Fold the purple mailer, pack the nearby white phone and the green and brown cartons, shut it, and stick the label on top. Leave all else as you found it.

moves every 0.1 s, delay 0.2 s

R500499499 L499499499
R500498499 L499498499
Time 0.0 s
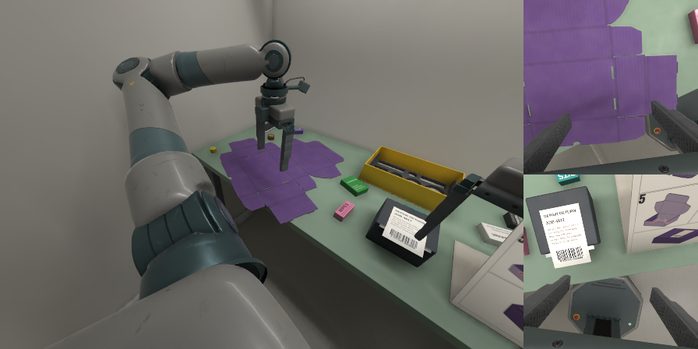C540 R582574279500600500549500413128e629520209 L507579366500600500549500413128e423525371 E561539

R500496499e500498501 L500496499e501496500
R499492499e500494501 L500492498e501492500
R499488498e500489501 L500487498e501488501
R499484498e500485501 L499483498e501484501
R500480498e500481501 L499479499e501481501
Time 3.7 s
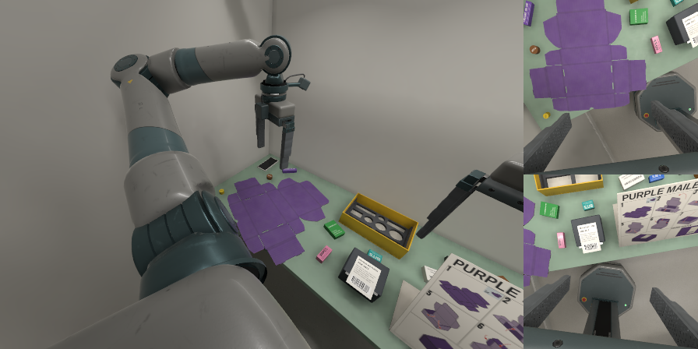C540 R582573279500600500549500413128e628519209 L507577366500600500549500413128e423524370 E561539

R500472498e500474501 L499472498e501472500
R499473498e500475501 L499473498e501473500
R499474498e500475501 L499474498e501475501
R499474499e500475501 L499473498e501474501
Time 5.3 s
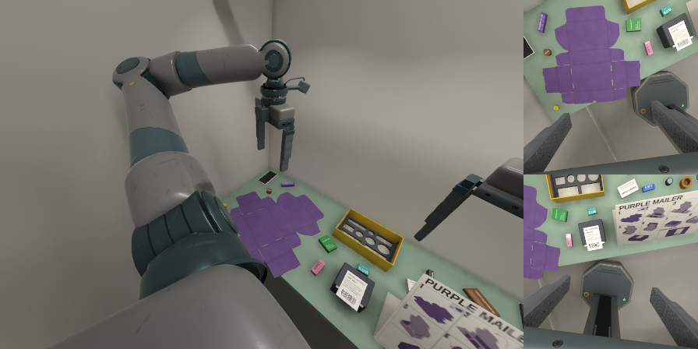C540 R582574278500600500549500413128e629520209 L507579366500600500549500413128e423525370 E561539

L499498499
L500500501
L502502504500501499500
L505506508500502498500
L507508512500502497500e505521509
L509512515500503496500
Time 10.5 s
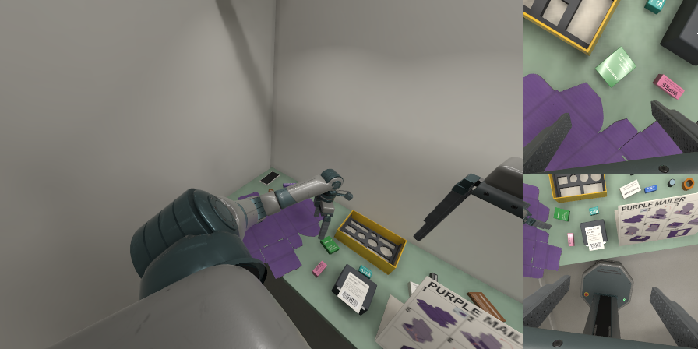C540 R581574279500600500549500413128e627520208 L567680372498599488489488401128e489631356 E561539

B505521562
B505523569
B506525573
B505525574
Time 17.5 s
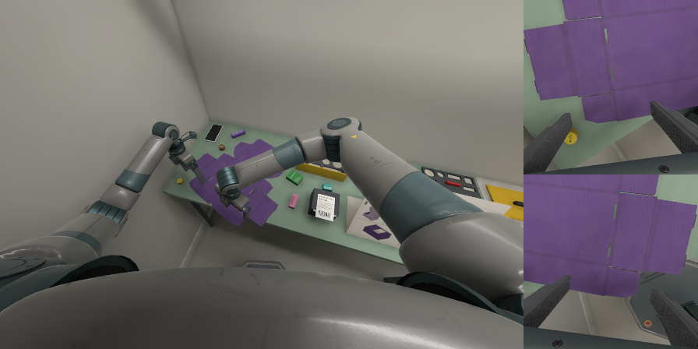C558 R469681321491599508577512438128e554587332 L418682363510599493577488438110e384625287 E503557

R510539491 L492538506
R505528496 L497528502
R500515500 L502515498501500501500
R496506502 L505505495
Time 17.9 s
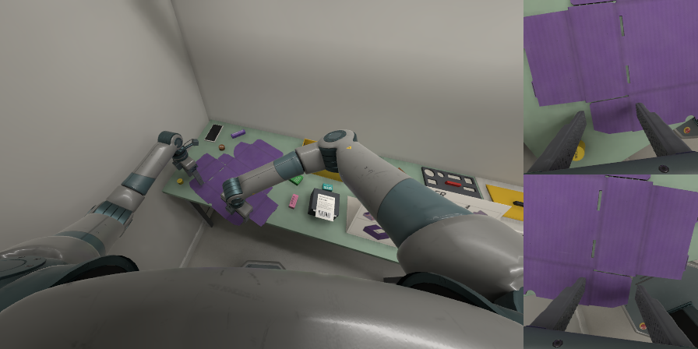C558 R473696318493600505578508438080e554596328 L414696366508599494578490438080e387627287 E503557

R492501506 L510502491
R489498509 L514501488
R491498507 L513501489
R495496504 L509499492
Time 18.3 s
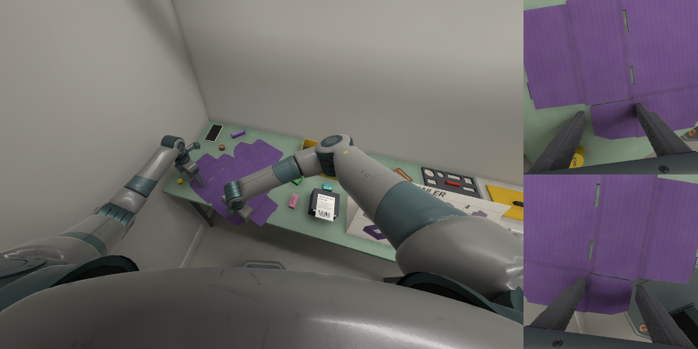C558 R472700319493600505578508438080e553598327 L415700366506600495578492438081e388628286 E503557

R495488504 L509491493
R494479505 L510481492
R490471508 L513473490
R488471509 L514473489
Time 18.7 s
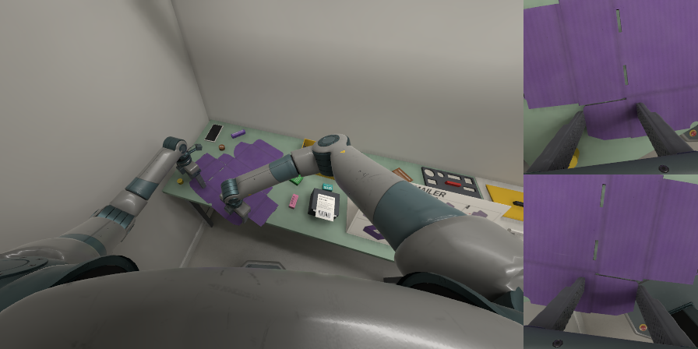C558 R471700319495600504578506438082e551597327 L416699364505600496578494438083e388629285 E503557

R499488501 L503491497
R512509490 L491512508498500498503
R516524487 L488525510500500501500
R513525490 L492524507504500504500
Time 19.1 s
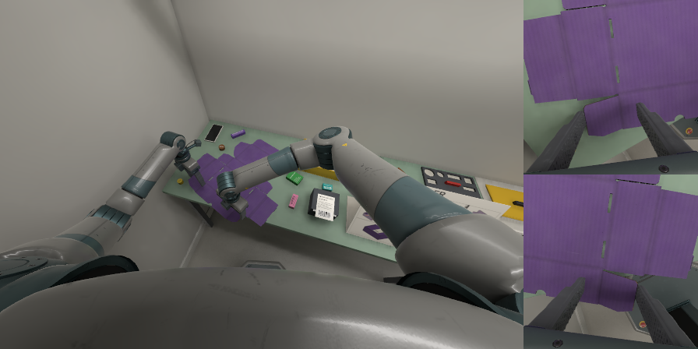C558 R469692321495600504578506438081e550592330 L418691363505600496578494438081e386628285 E503557

R504517497 L498518501505501506500
R498507500501500501490 L500511498505500506500
R494500503503500502500 L500505499
R493494505504500505488 L500503499502500502500
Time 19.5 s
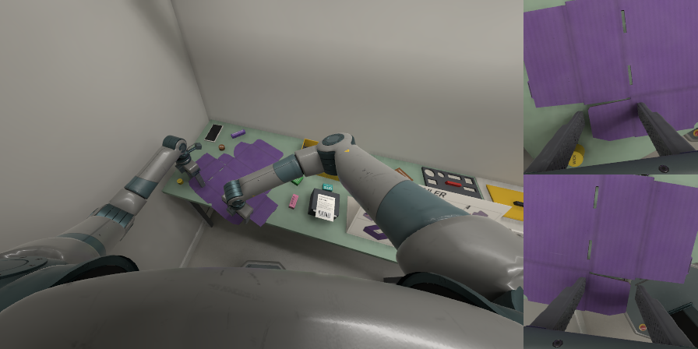C558 R473699318493600505578508438080e554597327 L415699365502600498578497437085e387628285 E503557

R492484506507500508500
R490474510509500512489
R483470515511500514500
R477473520512500515489
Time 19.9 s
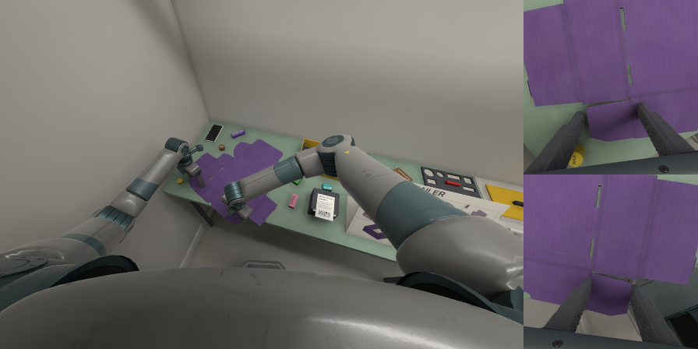C558 R471698319489599509577514438061e555598328 L414700366500600501578501437085e387629285 E503557

R472483523512500514500
R470496524510500513500 L502504498500500500495
R471511523507500509500 L501501498498500498500
R474521521 L501499498496500496500
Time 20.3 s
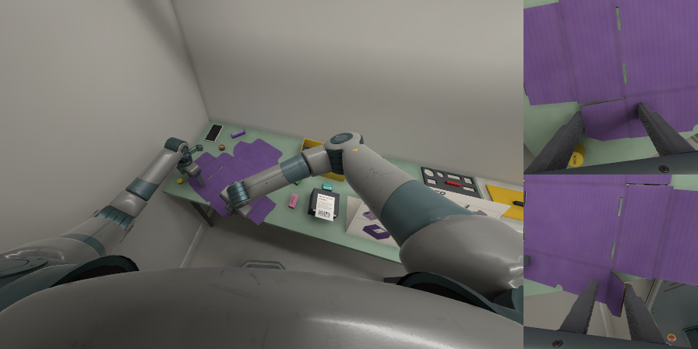C558 R464690325474594521574533441040e559597328 L414700366500600500578500437086e387629285 E503557

R483522515 L503498497495500495500
R491517508 L505497496496500495489
R497514503 L507497494496500494500
L509494493495500493490
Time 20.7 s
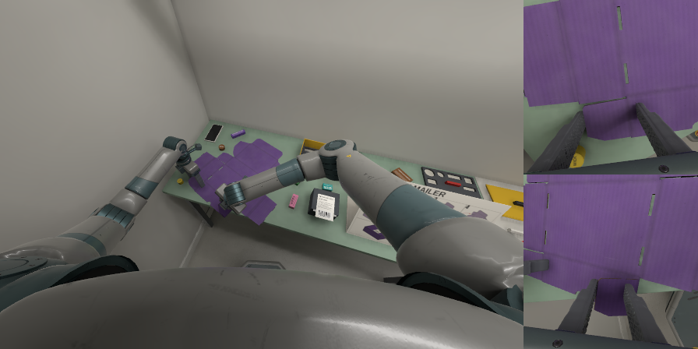C558 R456694332468591526571541443043e555601326 L414700366504600497578495437081e387628286 E503557

R501501500500500500500 L500499500501500501500
hold
hold
hold
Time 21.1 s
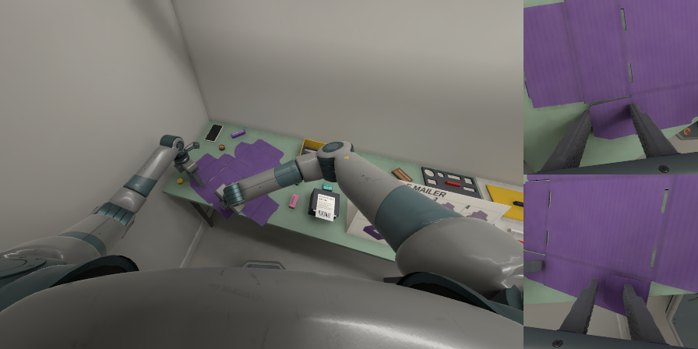C558 R455696332468591526571541443040e555602325 L415699365509599493577489438061e388628287 E503557

hold
hold
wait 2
R501502499 L503499498499500500506
R501504499 L506499497499499499500
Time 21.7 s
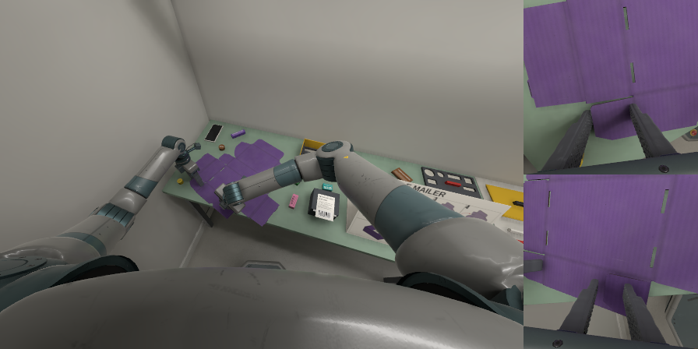C558 R455696332468591525571541443040e554602325 L415700366506600496578493437060e387628286 E503557

R501505499 L508498496497499497500
L509495495496500495494
L510485493493500491500
L514476490491500488483
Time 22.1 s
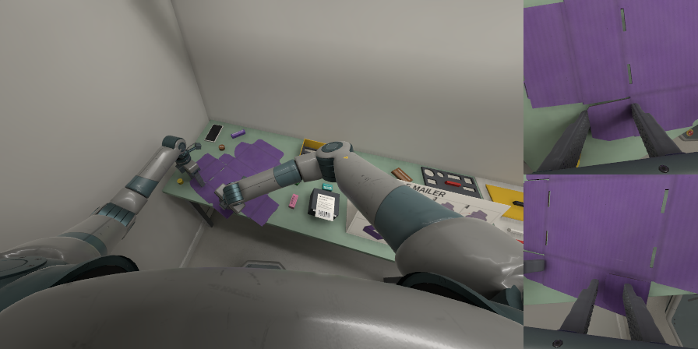C558 R455696332468591525571541443040e554602325 L416699365507600494578490438067e388628287 E503557

L521472484489500486500
L528475478488500485472
L533486474488500485500
R500500500 L531495475489500487500e505503501
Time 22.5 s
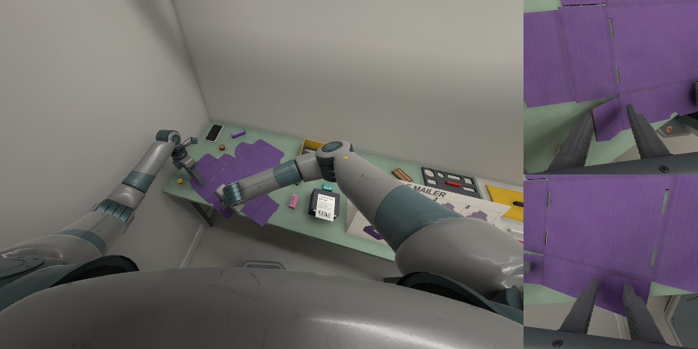C558 R455697332469592525572540443040e554602325 L420692362519597484576475440041e388626289 E503557

R501480500 L530510476e503504497
R504460500500500500508 L526519478e503506494
R522454503498500498500 L519520484499500498500
R545465505496500495509 L512510490
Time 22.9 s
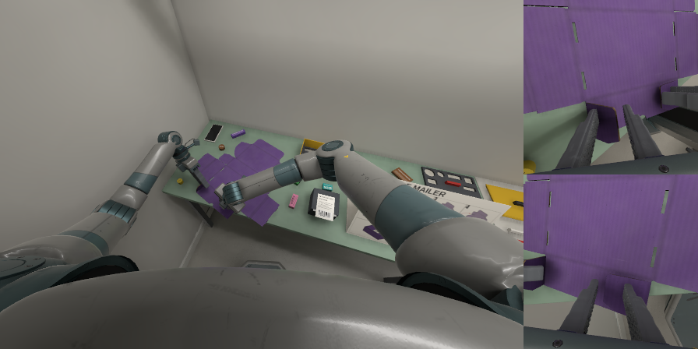C558 R455694332469592525571540443040e554601325 L430692354532591474572459443040e389627289 E503557

R561483511494500492500 L506485495
R567495516493500491508 L503461502500500500508e486484510
R566505521492500491500 L499456522502500503500e490477525
R564510526492500491508 L498468542505500506509e504475539
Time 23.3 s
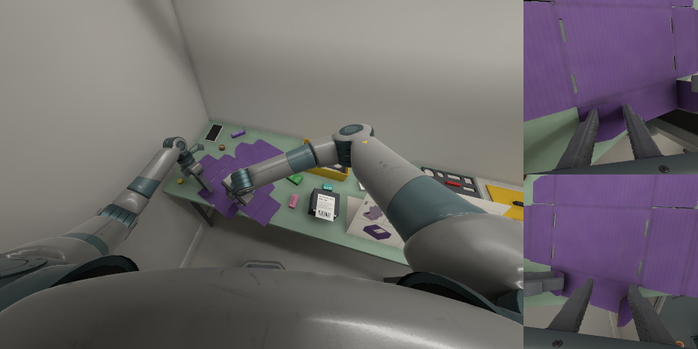C558 R469683335474594521574534441064e564591331 L434693351533591474571458444040e389629286 E503557

R561515531492500490500 L500485558507500508500
R558517537492501490508 L504497565507500510508
R555519539492501491500 L508505567508500510500
R551518538493500491500 L513510566508500510508
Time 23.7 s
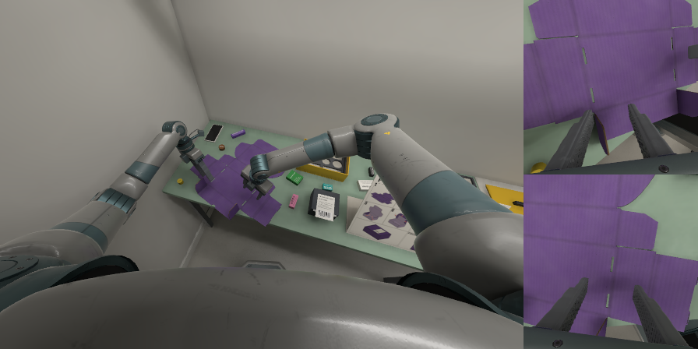C558 R490687344485598512577520439080e576584332 L433683365527594479574466442064e388622296 E503557

R536512527 L519514563509500510500
R519506514 L524517560509500511508
L527518557509500511500
L528518554509501510500
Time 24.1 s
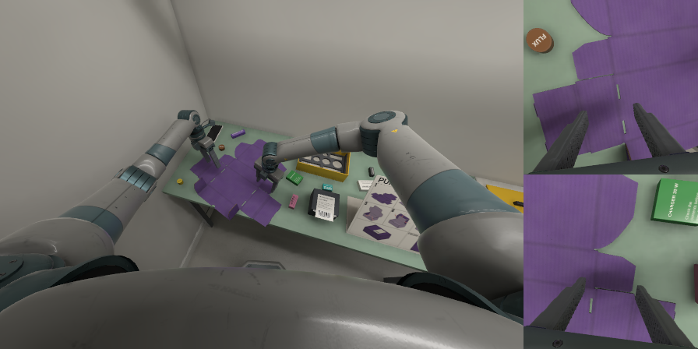C558 R505693356493600505578508438080e579582332 L437687387516598486577479440080e402616311 E503557

R501499498 L521513539507501508500
L512507521
hold
hold
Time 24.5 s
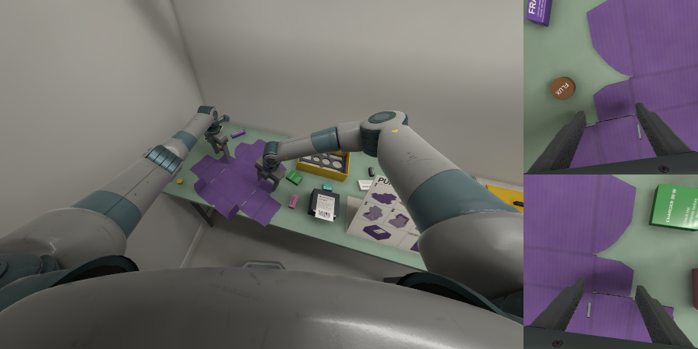C558 R505693356494600505578508438080e579582332 L445693404506600494578491438080e422608325 E503557

hold
hold
hold
hold
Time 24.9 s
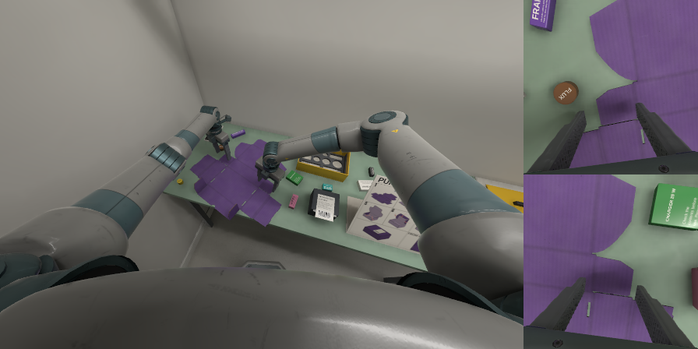C558 R506693356494600505578508438080e580582332 L445693405505600495578493438080e425607326 E503557

R500500499 L501498498
hold
hold
hold
R505506500500499500500 L503505495500498499500
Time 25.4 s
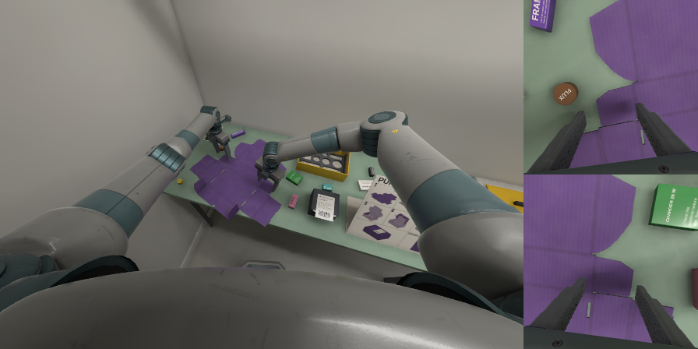C558 R505693356494600505578508438080e579582332 L445693405505600495578493438080e425607326 E503557

R509514500500497500500 L505512493500497498500
R509519500 L505518492499497498500
R505519500 L504518494
R499513501 L504512495
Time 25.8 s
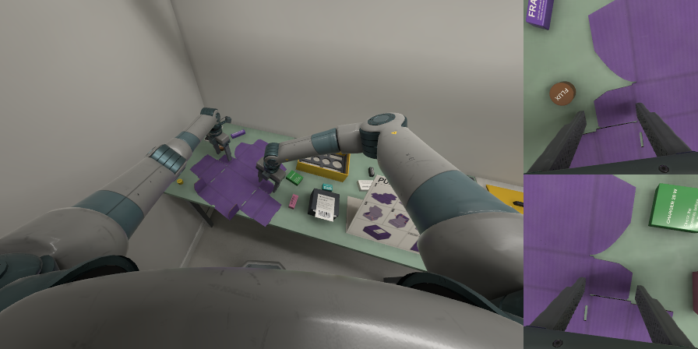C558 R507696356494600505579508439080e580583331 L446696404506600495579492439080e425608325 E503557

R496506503 L505505494
R491500506 L509502490
R487500509501500501500 L513501487
R488499508 L512501488
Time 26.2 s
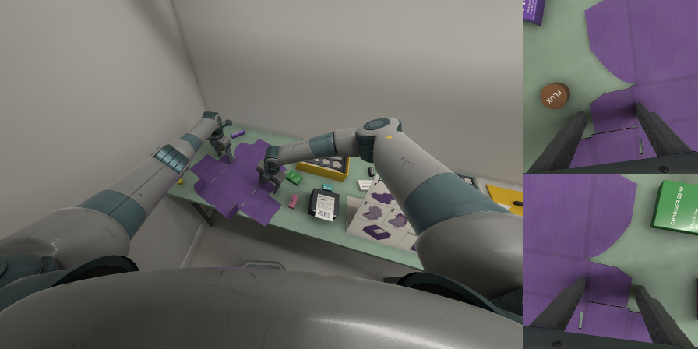C558 R507700357494600504580507440081e578586331 L447700404506600495580492440081e428608326 E503557

hold
R495499504
hold
hold
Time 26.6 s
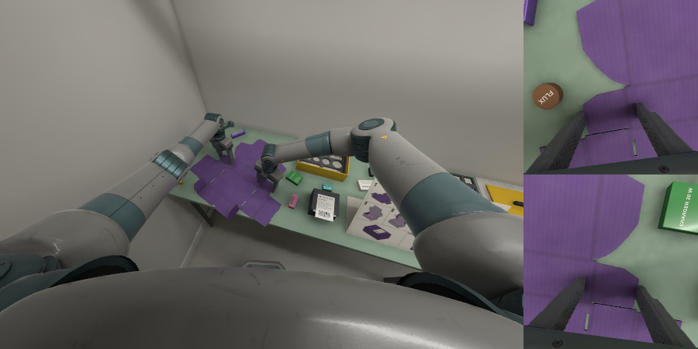C558 R505700359495600503580506440082e575587331 L449700402505600496580493440082e426611323 E503557

hold
R495497504 L507499494
R494490504 L508491493
R493480505 L509481493
R488470508 L513472490
R487469509e498481507 L514472489
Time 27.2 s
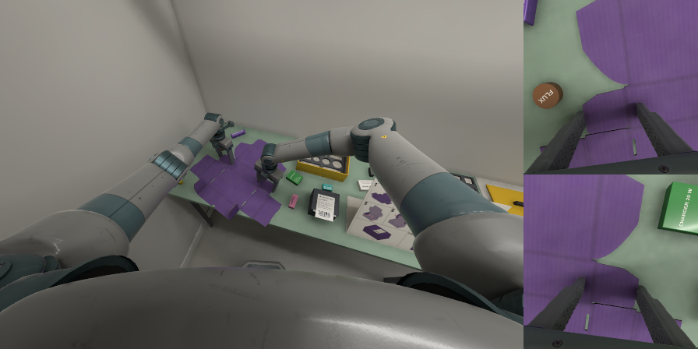C558 R505700358496600503580505440082e575586331 L449699401505600496580494440083e425611323 E503557

R498487500 L503490496
R511509490 L490512507498500498503
R516525487 L487526509501500501500
R513526491 L491524507504500504500
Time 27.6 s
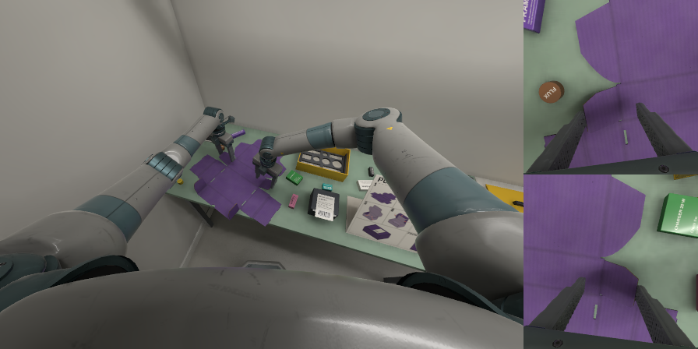C558 R504692360495600504580506440081e575580334 L451692401505600496580493440082e422612322 E503557

R504516497 L497517500505500506500
R498506500501500501490 L499511497505500506500
R494499503502500502500 L500505498
R492495505504500505485
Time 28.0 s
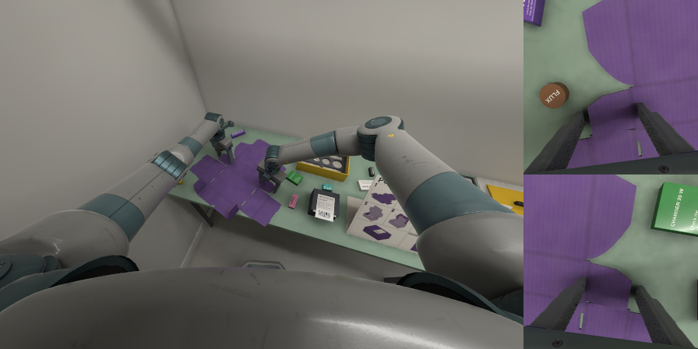C558 R507700357493600505579508440080e579585331 L447700403501600499580498440085e425611322 E503557

R492485506507500509500
R488474509509500512489
R481469514511500514500
R473472520512500515489
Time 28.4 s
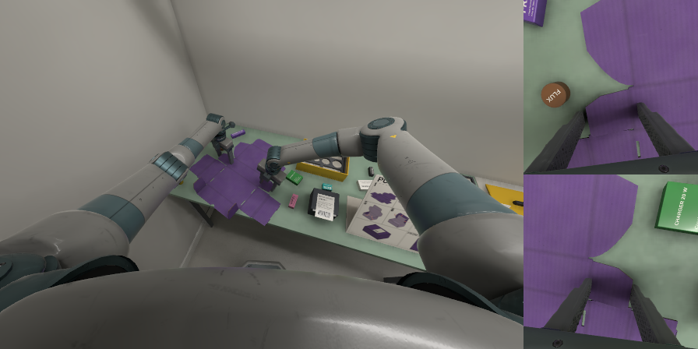C558 R506698359488599509579515440052e580585331 L447700404499600501580501440085e425612323 E503557

R468483523511500515500
R468497524510500513500 L500504497500500500495
R470509522507500509500 L499502497498500498500
R473519520 L500499497496500496500
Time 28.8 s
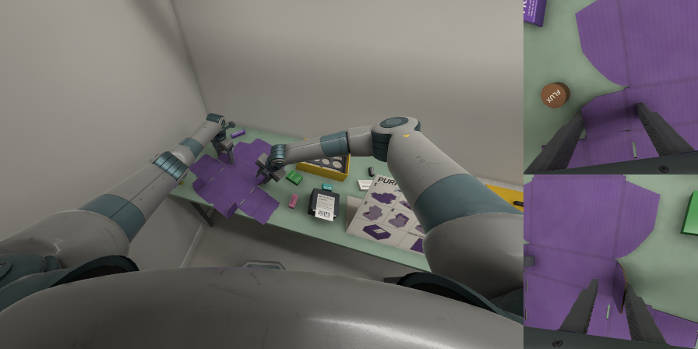C558 R497690365472594521575535443041e587584330 L448700404500600501580500440085e426612323 E503557

R481520514 L501499496496500494500
R490516507 L504498495496500494490
R496512502 L506497493496500494500
L509494492495500493489
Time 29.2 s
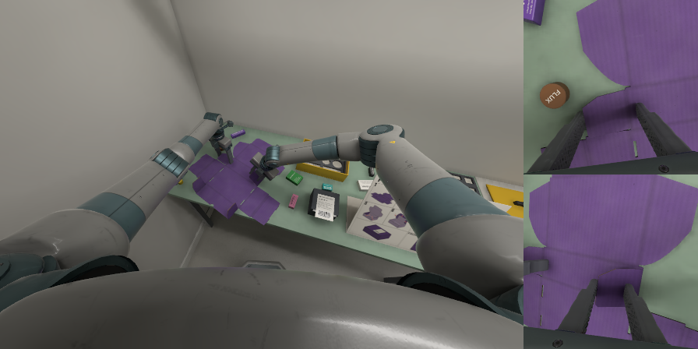C558 R489695371467591525573541445041e581590329 L447700403505600497580494440071e426610324 E503557

L512485490492500490500
L518475487490500487488
L524471483488501485500
L532476476487501484487
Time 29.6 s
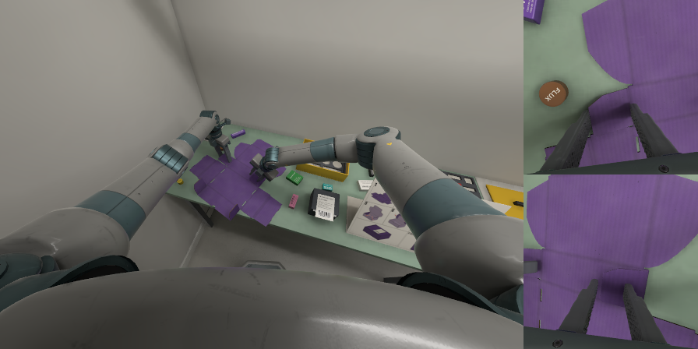C558 R490697371469592524573540445042e580591329 L447696403512599492579486441054e427608326 E503557

L533485475488501485500
R499498500501500502500 L531495474490500487500
R499479500e506487504 L530508475493500491500
R499459500502497500500e510472509 L527518476
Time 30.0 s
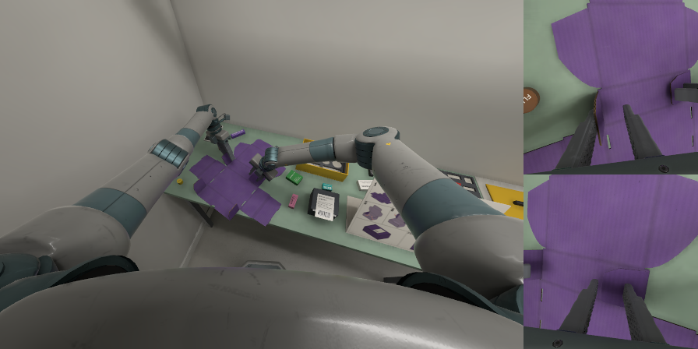C558 R489696371468591525573541445041e579591329 L457690396528594479575465444041e428605328 E503557

R499459500509480495500e505462513 L520518483499500498500
R501474498515460489500 L511511489
R501490498520446485500 L505486495
R501496499521443484494 L501463496500500499493
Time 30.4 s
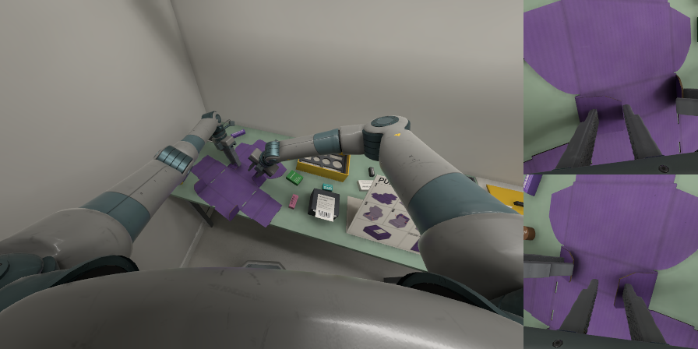C558 R488686371467591526580542456041e582584331 L465695390533591475573458446040e431609325 E503557

R502493500516455486500 L499459492503499499500e468514485
R505486500510471489500 L498471485507498498500e461524474
R507480500506484491493e494475506 L498485478511498498500
R512482501505488490500e500483503 L499494472515497497500
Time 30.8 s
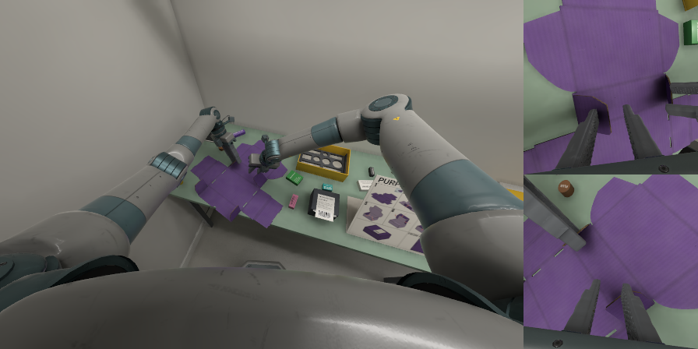C558 R489684371467591526594530517035e577573335 L466686388534591477573459445040e425612322 E503557

R516488502505488488491e502490501 L499500468518497497480
R520494503505486487500e497493502 L499504465520496496500
R521498503506484486492e498496501 L498505464521496496493
R521501504506484485500e496495501 L498505464522496496500
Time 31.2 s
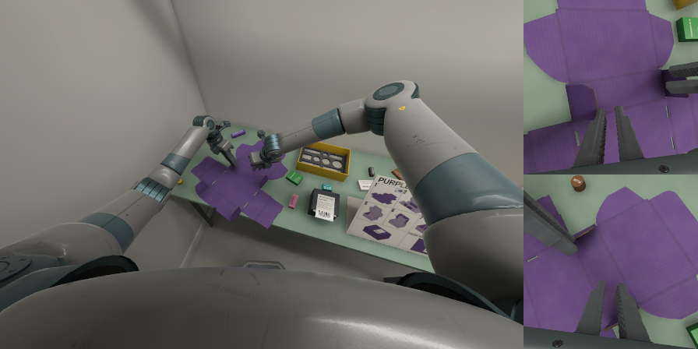C558 R493679372474593527593517534019e577566336 L465684380536593495574468441016e411625307 E503557

R521502504507484485496e495499501 L498506464522496496493
R521504504507484485500e497503500 L499506464522496496500
R521505504507484486495e500508499 L499506464522496496500
R521507503507484486500e499508499 L500506465522496496500
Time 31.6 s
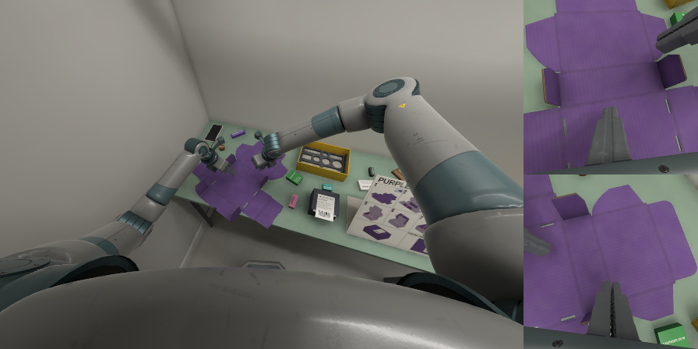C558 R500680374484594530586498551003e576564337 L465687368540589520576480438000e398636283 E503557

R521508504507484486500e498509499 L499507465522495496500
R519510503507484485500e497513498 L500510466521496496500
R517513503506485486500e495514498 L499513469520496496500
R512522502506487488500e491521497 L499510478514498498500
